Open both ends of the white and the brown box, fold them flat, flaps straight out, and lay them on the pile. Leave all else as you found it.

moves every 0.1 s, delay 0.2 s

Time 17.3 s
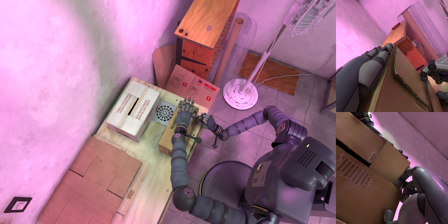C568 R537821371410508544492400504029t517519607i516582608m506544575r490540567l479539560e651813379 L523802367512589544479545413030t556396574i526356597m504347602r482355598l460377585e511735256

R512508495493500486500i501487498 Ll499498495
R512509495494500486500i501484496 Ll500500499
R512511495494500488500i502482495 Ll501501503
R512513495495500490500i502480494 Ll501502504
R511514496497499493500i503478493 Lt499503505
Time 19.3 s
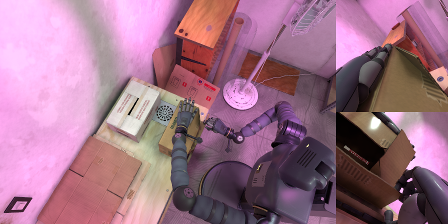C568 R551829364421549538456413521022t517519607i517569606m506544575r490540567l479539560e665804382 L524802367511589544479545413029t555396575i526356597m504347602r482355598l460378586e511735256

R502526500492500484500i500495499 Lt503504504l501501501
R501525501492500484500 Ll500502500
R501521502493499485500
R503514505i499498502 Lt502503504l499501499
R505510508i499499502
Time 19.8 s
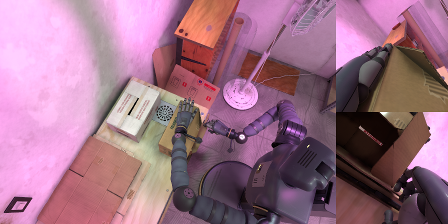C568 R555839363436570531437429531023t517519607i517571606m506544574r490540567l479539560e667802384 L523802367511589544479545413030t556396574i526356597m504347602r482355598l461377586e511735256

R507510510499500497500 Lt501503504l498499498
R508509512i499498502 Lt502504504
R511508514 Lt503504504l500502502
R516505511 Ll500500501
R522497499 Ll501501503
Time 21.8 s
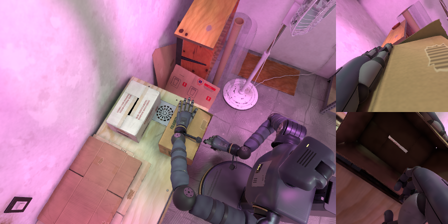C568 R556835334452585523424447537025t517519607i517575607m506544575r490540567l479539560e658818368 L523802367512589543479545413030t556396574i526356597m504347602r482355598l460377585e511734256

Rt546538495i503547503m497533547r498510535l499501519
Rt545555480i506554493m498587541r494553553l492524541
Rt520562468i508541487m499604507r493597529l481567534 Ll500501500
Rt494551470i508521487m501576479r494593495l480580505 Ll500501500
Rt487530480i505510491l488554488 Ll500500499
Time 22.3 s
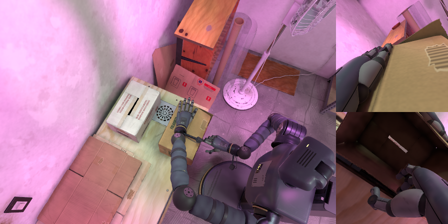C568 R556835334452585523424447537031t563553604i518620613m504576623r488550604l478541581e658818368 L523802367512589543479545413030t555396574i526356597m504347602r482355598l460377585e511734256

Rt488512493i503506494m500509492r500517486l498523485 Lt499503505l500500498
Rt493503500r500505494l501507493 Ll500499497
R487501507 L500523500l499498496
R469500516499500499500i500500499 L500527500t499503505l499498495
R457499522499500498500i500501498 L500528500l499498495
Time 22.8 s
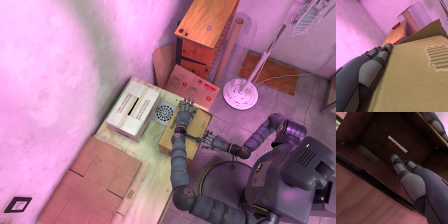C568 R556835334452585523424447537031t558603574i527644597m504654602r482644599l460621587e658818368 L523802367512589543479545413030t555396574i526356597m504347602r482355598l460377585e511734256

R455499524499500498500i500500499 Lt498503505l499498495
R455499524499500498500i500500501 Ll499497494
R456498523i500499501 Ll499497494
R462499520499500499500 Lt499503506l499497494
R473500514 Ll500500499
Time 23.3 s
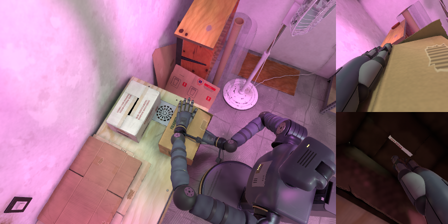C568 R536834344454586523423449538031t555604575i527644596m504654602r482645597l460623585e642819371 L523802367513590543480544413029t555396574i526356597m504347602r482355597l460375582e511734257

R481501511 Ll500501502
R485502508 Lt498504506
R486503508499500499500 Lt499504506l501502502
R486503508 Ll501501501
R487502508499500498500 Lt498503506
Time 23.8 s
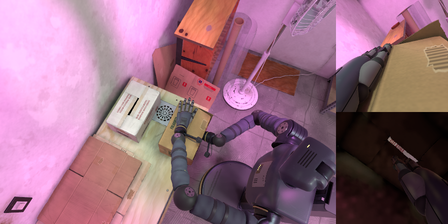C568 R522833350455586522422450538030t555604575i527643597m504654602r482645597l460623585e631818373 L523802367513590543480544413029t554395574i526356597m504347602r482355597l459375582e511734257

R487502509 Lt497503506l500503503
R486503509499500498500m501500499
R485505509498500497500m501501498 Ll500503504
R485506510498500496500 Lt497502505l500502503
R485507510498500496500e490500498 Lt496502505l501503503
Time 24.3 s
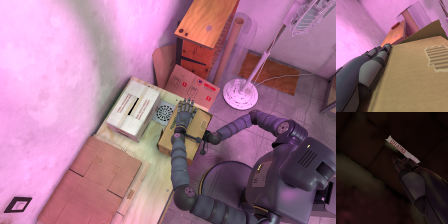C568 R517833353456587522422451538029t555604575i527643597m504652604r482645597l460623585e626817374 L523802367513589543479545413029t554395574i526356597m504347602r482355597l460376583e511734257

R483509510498500496500e493508485 Ll501503503
R482512510497499495500m501503497e495518468 Ll501504504
R482516511497499494500e494523455 Ll501503504
R482520512497500493500m502500500e491521448 Lt496502505
R483524511496500492500m502500501e488515450
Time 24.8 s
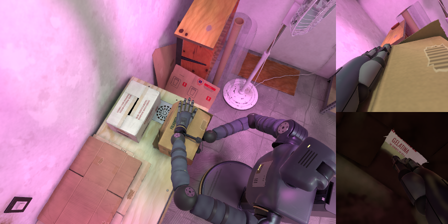C568 R511835356458589520420453539030t555604575i527643597m504654601r482645597l460623585e624821366 L523802367513589543479545413029t553395574i526356597m504347602r482355597l460376584e511734257

R486528509496500492500m501499502e487509458 Ll501504505
R490530507496500492500r500499501e489505470
R494531505496500492500i500499501r500499502e492502481
R497531504i500499502r500499502 Lt496502504
R499529503i500499502m500496505 Ll501504504
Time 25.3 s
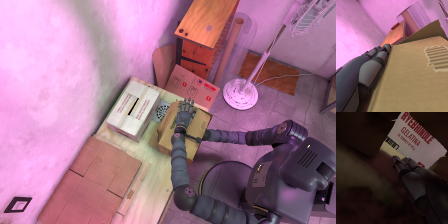C568 R505843359463591518418459540033t555604575i527644595m505658596r482646595l460623585e620828342 L523802367513589543479545413028t553395574i526356597m504347602r482355598l460376584e511734257

R499522503i500498503m500496505r501496505l500500501e499499506 Lt498502504l501505505
R500517502t499501500i500497504m500495506r501495506l500499501 Ll501504504
R500516502i500495505m500494506l500498502 L499528502t498502504l501505505
R500516502497500494500t500501500i500495506m499494507r501494507l500499501 Lt498502504
Rt501500500m499493507l500498502
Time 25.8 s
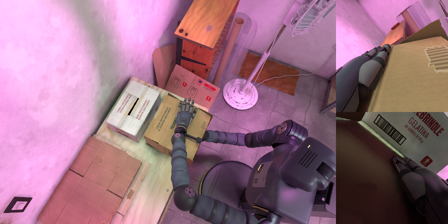C568 R504849359464592517417460540033t555604574i527646594m505657598r482648594l460624584e620829341 L523802367512589543479545413028t552395574i526356597m504347602r482355598l460377584e511734257

Ri500495506m499493507r501494507 Ll501505506
R502515502t499500500m499493506r501493507l501498502
R509505498498500495500t500500501i500495506r501493508l501498503e507500510 L499527502
R517493494499500498500i500494506m499495504r501493508l501499502e516500519 L499526501l500506506
R523483492499501501500i500495505m500495503r501494507l500500501e521498524 L499525501
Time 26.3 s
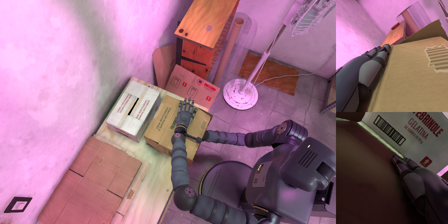C568 R504849359464592517417460540032t556604574i527645595m505656599r482647595l460623585e620829341 L523802367512589543479545413028t551395574i526356597m504347602r482355598l460376584e511734257

R524478490500500502500t501500500i500499500m500500501l500501499e521496524 L499524501t498501503
R527481487501500503500t499500499i500503497m500502499r500503497e524498514 L499523501
R532486485501500503500i500504496m500503499r499505495l499502498e530502501
R537492483501500502500t497501500r499504495l499502497e536503492 L499521500t499502503
R540496481501500502500t493503500e541501489 Ll500505506
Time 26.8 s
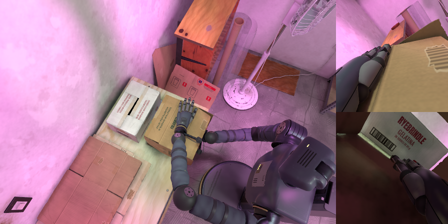C568 R516839353460590519419456539028t557603575i527640600m504652603r483640603l461622587e632828351 L523802367512589543478545413028t552395574i526356597m504347602r482355598l460377585e511734257

R542499481501499502500t498501500r500501499e546498488 L499520501
R544500481501498502500t499500500l500499500 L499519500t498501503
R544502486501496502500t503499500 L500518500t499501503
R543504492502494503500 L500517501l500505505
R542506498502490504500e558470518 L499516501
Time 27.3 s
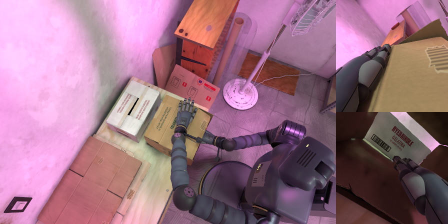C568 R540836343455587521421451537029t553605574i527643597m504653602r482645597l460623585e655828346 L523802367512589543478545413028t552395574i526356597m504347602r482355598l460377585e511734256

R541508503502487505500r500500499l500500501e558461524 L499515501
R540509507503485505500e554455525 L499514500t498501502
R539508508503484505500r500500499e549453517 L498513499
R532506514501488503500e537460509 L494512491t498501502
R524505520499494500500e526470503 L490511481t497500502
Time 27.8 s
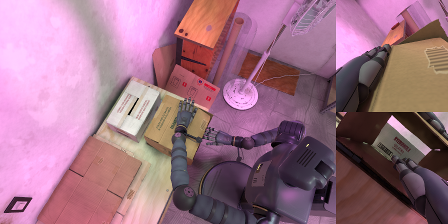C568 R563838341444582515420442518030t555604574i527643597m504653602r482645597l460623585e686810356 L523802367511589543478545413028t551395574i526356597m504347602r482355598l460378586e511734256

R520503524499497499500l500500499 L487511475l501504504
R520502525499498499500r500500501 L487512475
R520502525499498500500 L488514475
R521503525500498500500l500501500 L488517475t499501501l501502502
R521503526500499499500l500500501 L486522472
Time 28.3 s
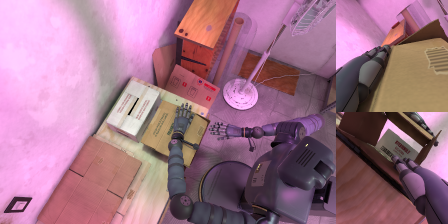C568 R577839351441581507420441508030t555604574i527643597m504653602r482645597l460622585e701792357 L518803358511589543478545413028t550395575i526356597m504347602r482355598l460379587e508734247

R518502526499499499500l500500501 L485528471t499500501
R512500526499501500500 L487535474
R507498526500504500500e502497499 L489534479t504500499l499498498
R505497526500505500500l500500499 L493537484t506501499l499497497
R504497527500505500500l500501499 L496540490l499497497
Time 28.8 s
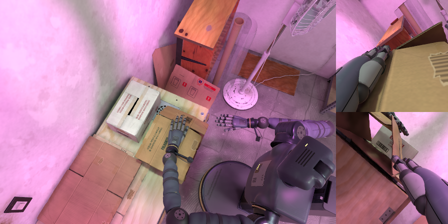C568 R588840365441581504419441507029t555604574i527643597m504653602r482645598l460623585e708789345 L511814343511590543478544413028t549395576i526356597m504347602r482355598l461381589e505742235

R503497527500506500500l500500499 L498541496
R503497526501506500500 L500542501t502500499
R502498516 L501539503
R501500506500501500500 L502535503
L501530501t499500500
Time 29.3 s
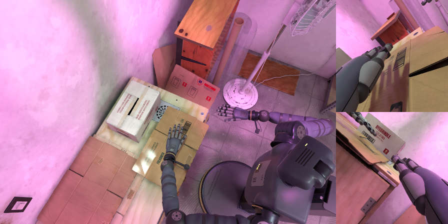C568 R590838380442581510421441515029t555604574i527643597m504653602r482645598l460623585e708787348 L509836339511590542478544413030t556396575i526356597m504347602r482355598l460377585e505759233

L500526499
L499516499i500499499
Li500501501
L500512498t500501501
Li500502502m500502502r500502502
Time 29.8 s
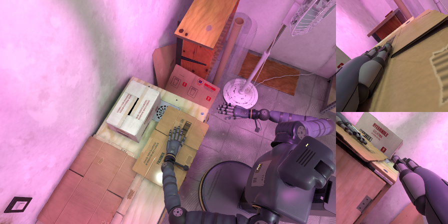C568 R590837381442581511421441515029t555604574i527643597m504653602r482645598l460623585e707787349 L509848340511589543478545413030t554395573i527355596m504346601r482354596l460376584e507770236

Lt500501502i500501501
R499500500 Lt502501502i500501500
Li500501501m500502503r499502503
L499511498t502501502i500502502r500503503l500501501
Lt501502502m500503504r500503504
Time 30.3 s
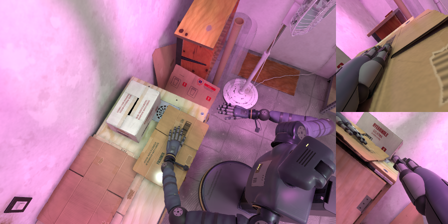C568 R590838381442581511421441515029t555604574i527643597m504653602r482645598l460623585e707788348 L510848340511589543478545413030t554395574i527356596m504346600r482354596l460376584e507770236

Lt500501502m500502503r501503503
Lt496499502m501502502r501503504l501502502
Li500502502m501501501
Lt498500501m501503503r501504504
Lt501501501i500502503m500503503
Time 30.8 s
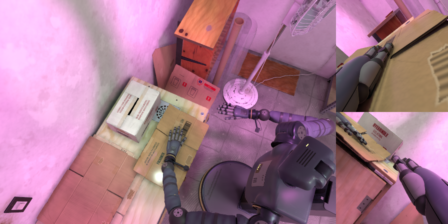C568 R590838381442581511421441515029t555604574i527643597m504653602r482645598l460623585e707788348 L510848340511589544478545414030t556396574i527356596m504346601r482354596l460377584e507770236

Li500503503m500502502r500503502
Lt503502501i500502502m500502501r500503503l500502502
Lm500501500
Lm500501500r500502503
L501511496i499501502m499501500
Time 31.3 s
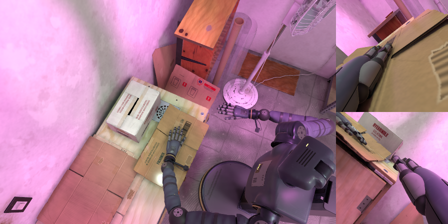C568 R590838381442581511421441515029t555604574i527643597m504653602r482645598l460623585e707787348 L509848340511589544478546414029t555396575i527357597m505347603r483356597l460378585e507770236

L507511493m499501499r500503503
L513508490498499501500m499500498r500502503
L517497485499497501500m500499497
L520486479501495501500t503501500m501498496l501501502
L524482471505491501500i500501501m501497494r500504504l500499499
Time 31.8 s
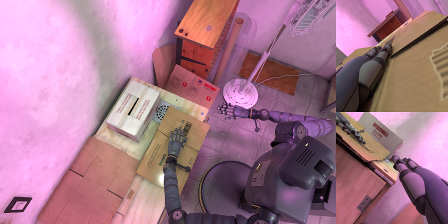C568 R590838381442581511421441515029t555604574i527643597m504653602r482645598l460623585e707788348 L513848337511589544480545413029t555396575i526357597m503347603r482355598l460379586e507771233

L527485465508488500500t500499499i500499499m501497496r500499498l500498498
L525490464509487500500t499499499i500499498m500498498r500497496
L522493468508488501500t498499500m500498498
L520495471507488501500m500498497
L520494473507488500500m500498497
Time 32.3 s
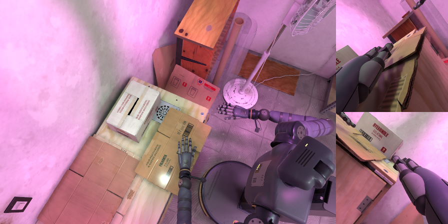C568 R590838381442581511421441515029t555604574i527643597m504653602r482645598l460623585e707787349 L525841321500584555496555417029t556396574i526357598m504347602r482356598l460377585e517786203

L519494473508489500500t501500500e557530464
L519495473508489500500i500499500m500498498
L520495474507489500500
L520494475507488500500m500498497
L517495478506490501500t499500500i501500500
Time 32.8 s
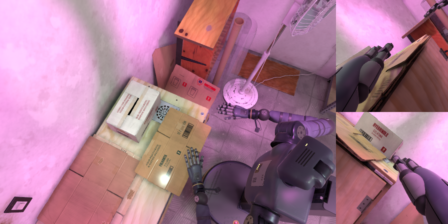C568 R590838381442581511421441515029t555604574i527643597m504653602r482645598l460623585e707787349 L535837306487575564513566426030t557396575i526356596m504346602r483355597l460377585e547805180

L509498488503494501500i501499498m500501500
Lm500502502
L499501501i500501500
hold
Lt501500500i499502502
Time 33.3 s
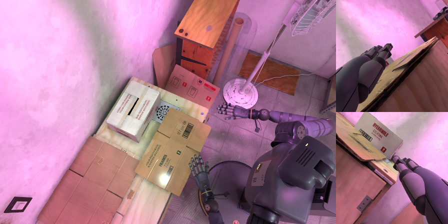C568 R590838381442581511421441515029t555604574i527643597m504653602r482645598l460623585e707787349 L540835299478571567521571432030t556396574i527355595m504346601r483355597l460377585e573810173

Lt516514508i499507509m500504505r500505505
Lt522541526i498519519m501518515r501537522l501514512
L500501500t506570542i498529523m502529519r505585511l508552518
Lt466588542i498528518m502539517r507595469l516578493
Lt445577525m501527509r506562448l516565465
